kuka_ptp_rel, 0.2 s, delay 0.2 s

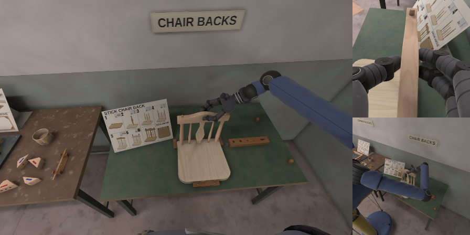R joints 45 52 -51 96 -65 20 121, 735 -191 325, -2 81 -59, 100 4 2, 20, tips 0 -24 176, 15 18 178, -15 17 178. Torso joints 904. Base. Camera 135 -11 997, 66 -2 -75, -3 -100 0

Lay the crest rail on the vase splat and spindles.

GRIP(31.6)
SET_thumb({thumb_x 0.0, thumb_y -5.6, thumb_z 0.1})
SET_index({index_x 0.0, index_y 6.6, index_z 0.2})
SET_middle({middle_x 0.0, middle_y 7.1, middle_z 0.1})
